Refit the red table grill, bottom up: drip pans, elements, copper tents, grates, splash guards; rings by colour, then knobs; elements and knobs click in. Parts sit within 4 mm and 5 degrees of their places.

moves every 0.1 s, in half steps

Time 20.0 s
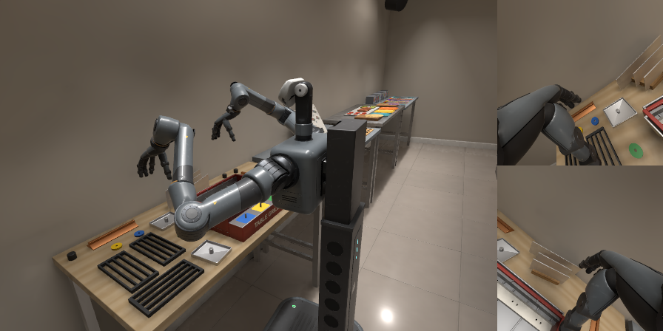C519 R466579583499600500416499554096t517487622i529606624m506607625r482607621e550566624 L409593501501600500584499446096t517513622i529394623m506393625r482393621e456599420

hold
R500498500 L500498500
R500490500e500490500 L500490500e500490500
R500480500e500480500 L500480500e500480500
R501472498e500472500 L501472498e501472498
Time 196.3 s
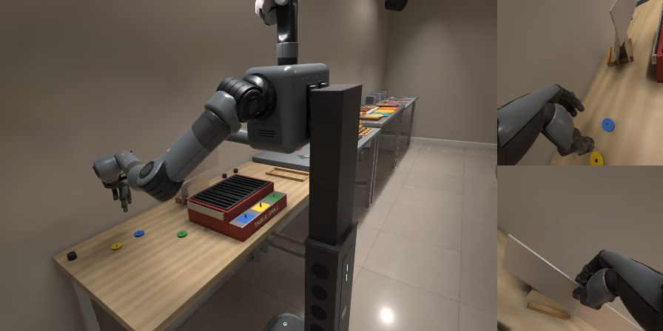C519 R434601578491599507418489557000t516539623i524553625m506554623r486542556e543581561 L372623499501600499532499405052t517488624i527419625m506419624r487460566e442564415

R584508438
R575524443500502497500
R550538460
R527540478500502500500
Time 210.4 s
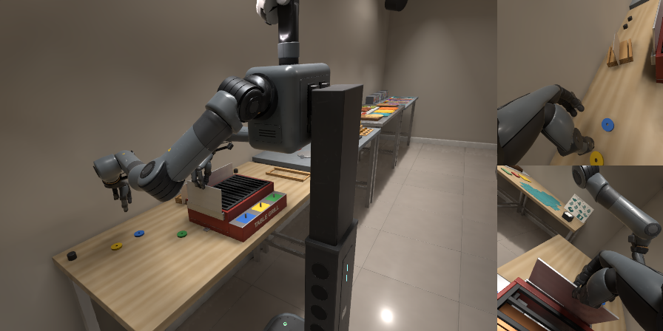C519 R448611513497599489444489418000t517539623i524553625m506552624r486543556e543576570 L373623499501600500532499405052t517488624i527419625m506419624r487460566e442564415

R491518506502500501500
R499522502503500502500
R503522502504500501500
Rt504531485
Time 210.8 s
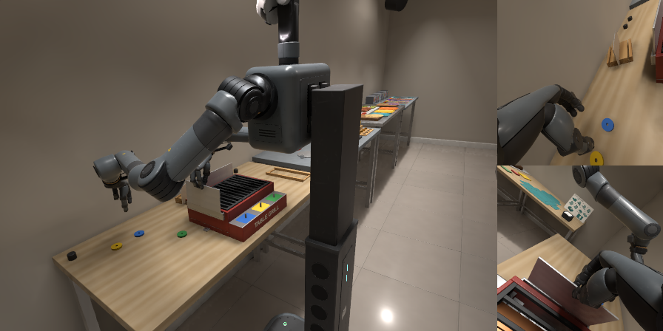C519 R447611514495599490444489418000t517539623i524553625m506552624r486543556e543576570 L373623499501600500532499405052t517488624i527419625m506419624r487460566e442564415

hold
R500522503
R500520503
R500512503
R500504503
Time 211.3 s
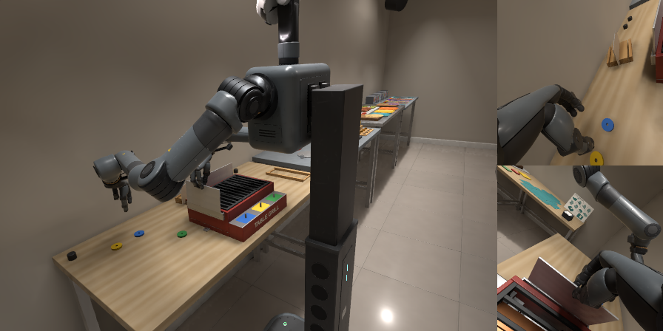C519 R447611514495599491444490418000t517539623i524553625m506552624r486543556e543576570 L373623499501600500532499405052t517488624i527419625m506419624r487460566e442564415

R503496500501502498500
R505488494502502501500
R507482488502500504500
R508482486
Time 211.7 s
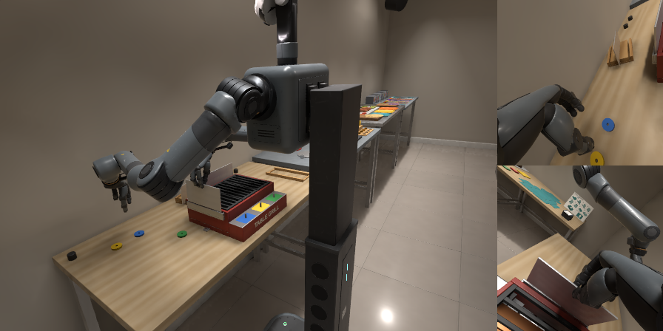C519 R447610513495600492443490418000t517539623i524553625m506553624r486543556e544576570 L372623499501600499532499405052t517488624i527419625m506419624r487460566e442564415

R506488492
R502494497502500501500
hold
hold
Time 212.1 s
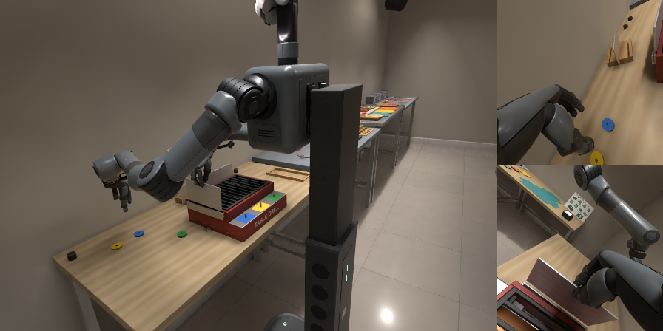C519 R448608511493600493444490418000t517539623i524553625m506553624r486543556e544576570 L372623499501600499532499405052t517488624i527419625m506419624r487460566e442564415

R498498499501500498500
R498496499504500495500
R498494499504498495500
R498496499505498496500
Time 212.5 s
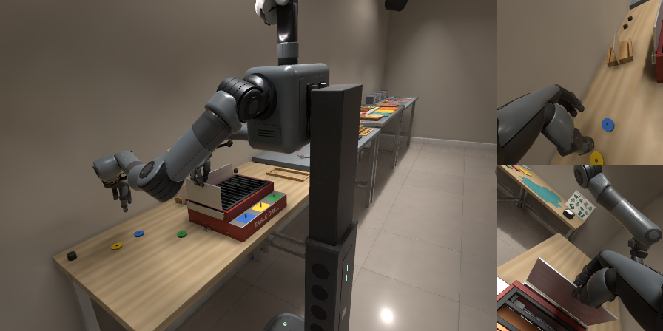C519 R448608511496600494443493418000t517539623i524553625m506553624r486543556e542575570 L373623499501600499532499405052t517488624i527419625m506419624r487460566e442564415

R498508499
R500516500501500498500
R503516500
R503510500
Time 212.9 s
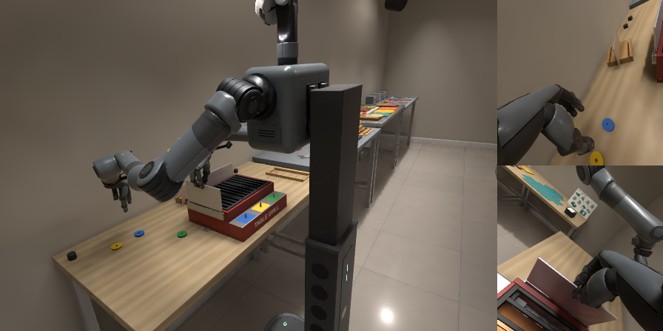C519 R447610511497600496444495417000t517539623i524553625m506553624r486543556e541575570 L372623499501600499532499405052t517488624i527419625m506419624r487460566e442564415

R503504502
R505500506
R506498509
R506500509
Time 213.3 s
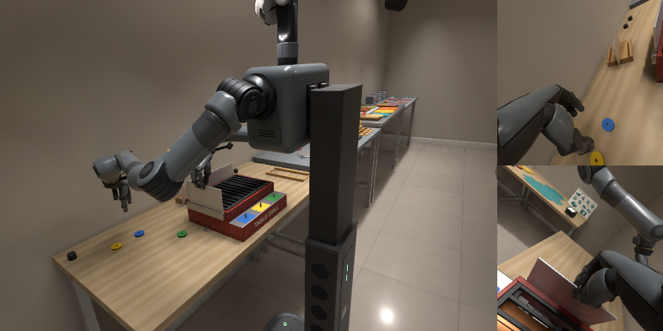C519 R448611512497600496444495417000t517539623i524553625m506553624r486543556e542575570 L372623499501600500532499405052t517488624i527419625m506419624r487460566e442564415

R498504509496500495500
R491506508493500490500
R487504508
R486502505
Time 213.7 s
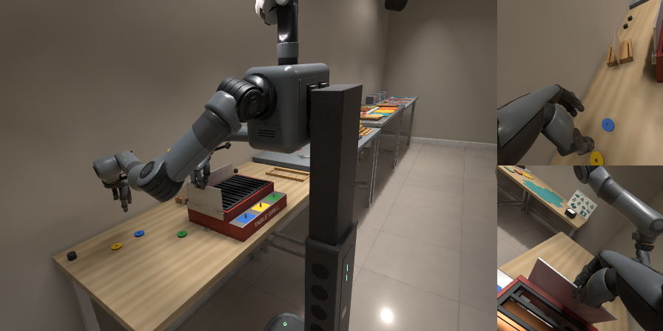C519 R447612514502600493444495418000t517539623i524553625m506553624r486543556e540575571 L372623499501600500532499405052t517488624i527419625m506419624r487460566e442564415

R494504501502500501500
R502508497504500505500
hold
hold
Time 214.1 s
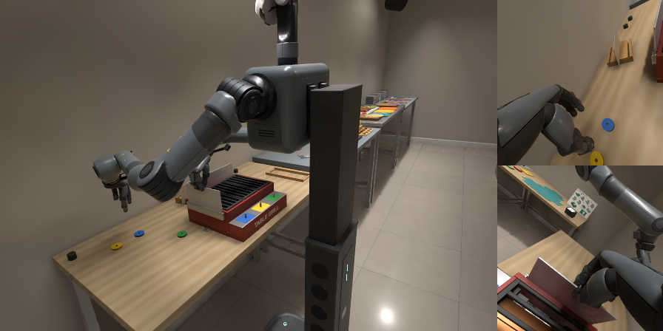C519 R447613514500600494444495417000t517539623i524553625m506553624r486543556e541575570 L373623499501600500532499405052t517488624i527419625m506419624r487460566e442564415

Ri499482492m500485492
hold
hold
hold
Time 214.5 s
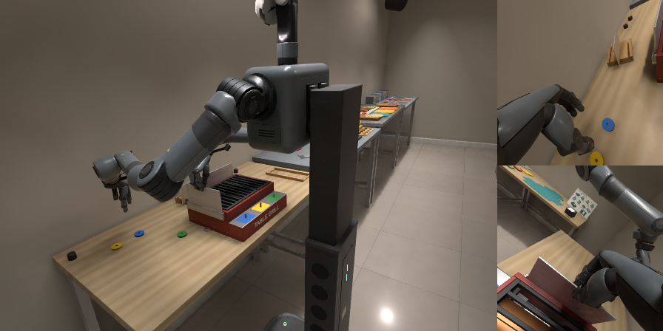C519 R446613514500600494444495417000t517539623i524553625m506552624r486543556e541575570 L372623499501600499532499405052t517488624i527419625m506419624r487460566e442564415

R504508495502500504500
R507516490504500505500
R506518492
R502514497
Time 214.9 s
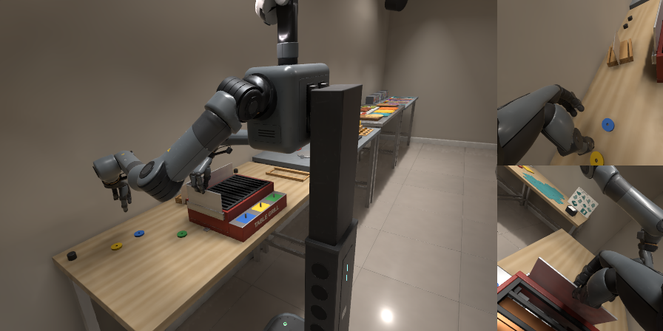C519 R447616513497600496444495417000t517539623i524553625m506552624r486543556e542576569 L373623499501600499532499405052t517488624i527419625m506419624r487460566e442564415

R500512500
R500508500
R500504500
hold
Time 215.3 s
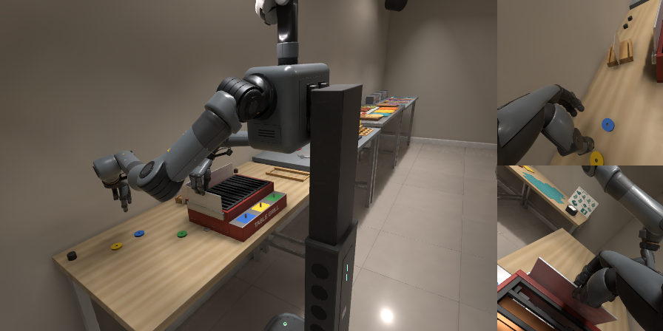C519 R447618513497600496444495417000t517539623i524553625m506552624r486543556e542576569 L373623499501600500532499405052t517488624i527419625m506419624r487460566e442564415

hold
R500502500t503524489i499486494m500489493
R500500500t501508497i500495498m500496498
Rt500499500i500501500m500501500
R500496500t500499500
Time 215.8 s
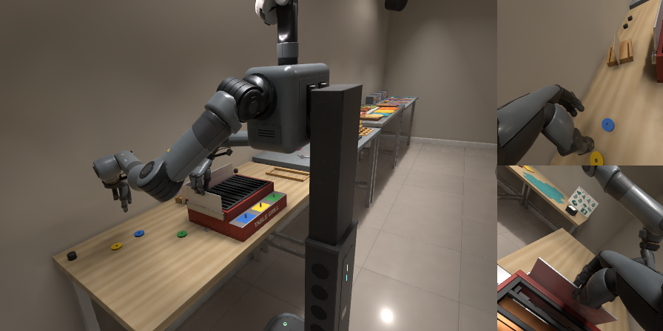C519 R447618513497600496444495417000t517537624i524554625m506553624r486543556e542576569 L372623499501600500532499405052t517488624i527419625m506419624r487460566e442564415

R502480501t500499500i500502500m500502500
R500458503500502500500t500499500i500502500m500502500
R497442508500504500500t500495500i501507500m500506500r500499502
R492438517500510500500t500493500i501509500m500509500r500499505
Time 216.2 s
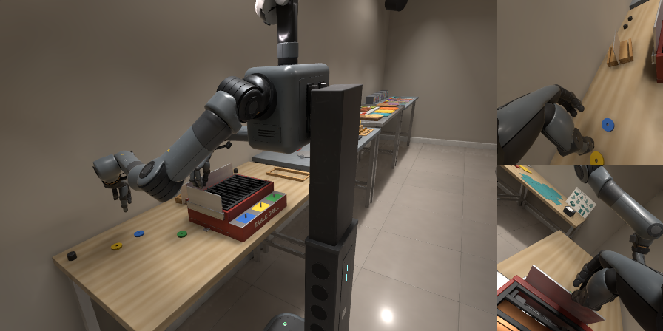C519 R447608514497600496442495419008t517533624i525559625m506558625r487542557e541575571 L373623499501600500532499405052t517488624i527419625m506419624r487460566e442564415

R487452538500518500500t500495500i501507499m500507500r500499505
R479472559500528500500t500498500r500499505
R473492572499534502500r500499505e517504500
R471504579499536502500r500499505
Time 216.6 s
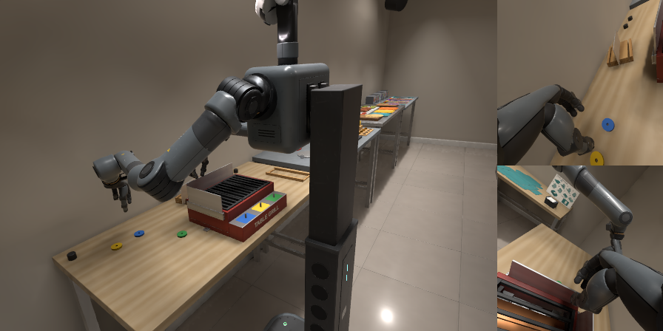C519 R442603527496600496426494433017t516530624i525564624m506563625r487541564e543574573 L372623499501600500532499405052t517488624i527419625m506419624r487460566e442564415

R471510579500538500500
R470510580500538500500
R470510580502538501500
R471510579502538501500
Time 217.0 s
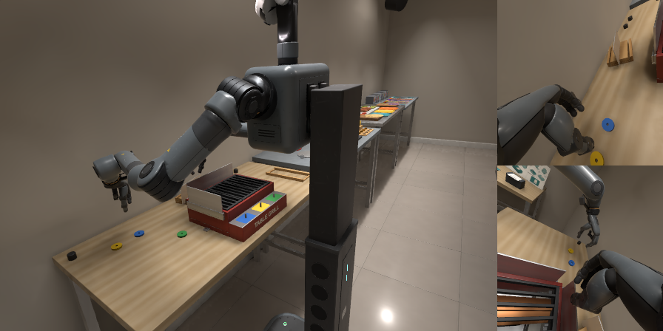C519 R436605544495600497410494456017t516530624i525564624m506563625r487541566e545575572 L372623499501600500532499405052t517488624i527419625m506419624r487460566e442564415

R470510577500538503500
R470510577500538503500
R470510577502538501500
R470508577502538501500
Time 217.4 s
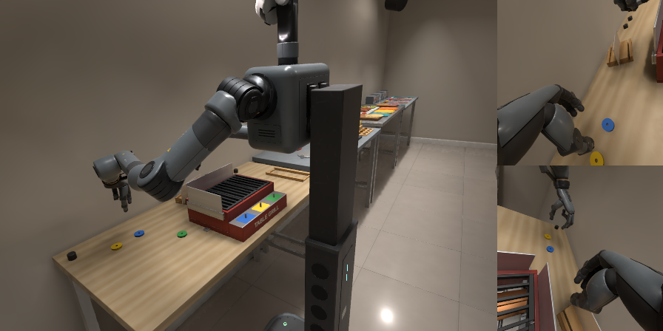C519 R429607561493600499402493483017t516530624i525564624m506563625r487541566e544575571 L373623499501600499532499405052t517488624i527419625m506419624r487460566e442564415

R469508579502538501500
R470510580500538503500
R471510579500538503500
R473512577502538501500
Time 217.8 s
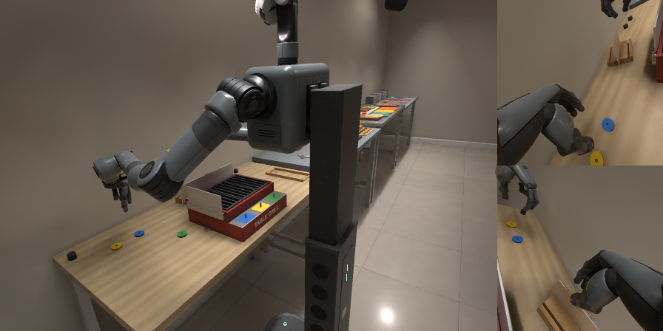C519 R423609578492600501401492512017t516530624i525564624m506563625r487541566e540575570 L373623499501600499532499405052t517488624i527419625m506419624r487460566e442564415

R472520571502536501500
R474532565502532501500
R478544553502526501500
R485556541502520501500
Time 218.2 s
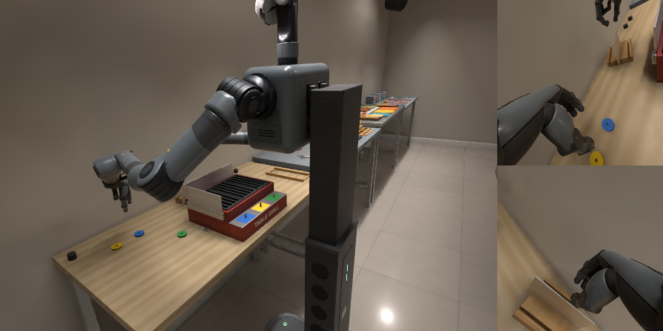C519 R418617591492600503406492533017t516530624i525564624m506563625r487541567e533575567 L372623499501600499532499405052t517488624i527419625m506419624r487460566e442564415

R492560524502514501500
R496554509
R499534502
hold
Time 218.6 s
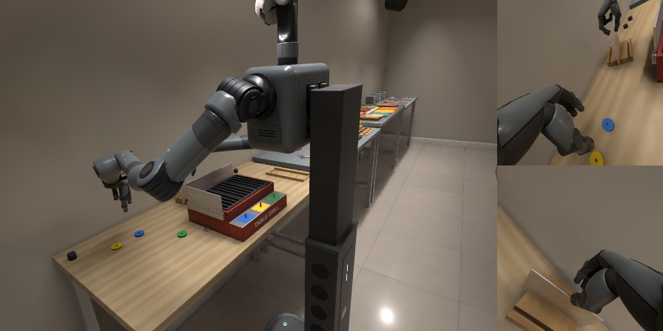C519 R417626594492600504408491537017t516530624i525564624m506563625r487541567e531575564 L372623499501600499532499405052t517488624i527419625m506419624r487460566e442564415

hold
hold
R502520501500502500500
R502540501
R502546501
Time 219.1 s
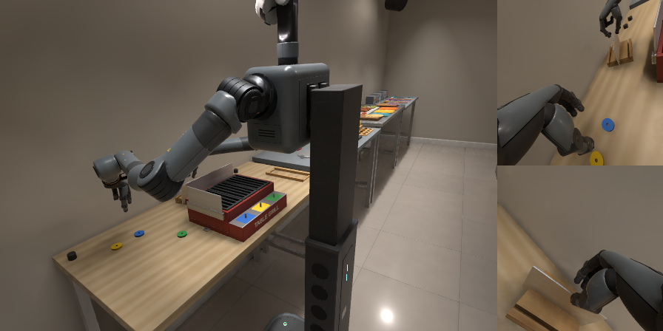C519 R417631594492600504408491538017t516530624i525564624m506563625r487541567e530576563 L373623499501600499532499405052t517488624i527419625m506419624r487460566e442564415

R500538500t500504500i500498500m500497500
R500532500t500506500i500496500m500495500
R500524500t500506500m500495500
R501514498t500506500i500496500m500495500
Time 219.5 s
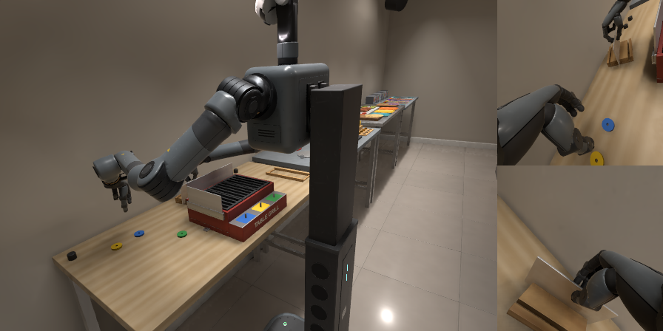C519 R417637594492600504408491538010t517534624i525561624m506560625r487541567e528576561 L372623499501600499532499405052t517488624i527419625m506419624r487460566e442564415

Rt500505500i500496500m500495500
Rt500505500i500496500m500495500
Rt500501500i500496500m500499500
Ri500495500
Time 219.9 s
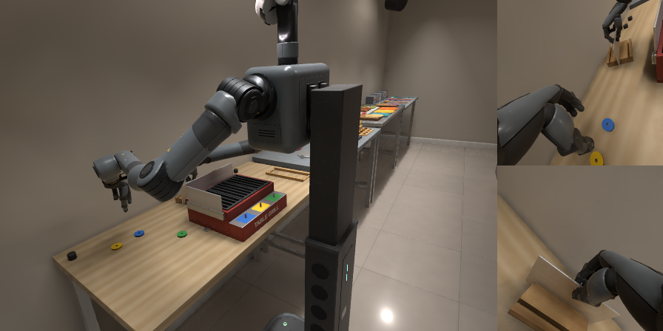C519 R417638594492600504408491538002t516538624i524557625m506556626r487541567e528576561 L373623499501600499532499405052t517488624i527419625m506419624r487460566e442564415

Ri500495500
Rt501510497i500498499m500495498
Rt503522491i499493496m500490495r500500498
Rt505532485i499488493m500485492r500500497
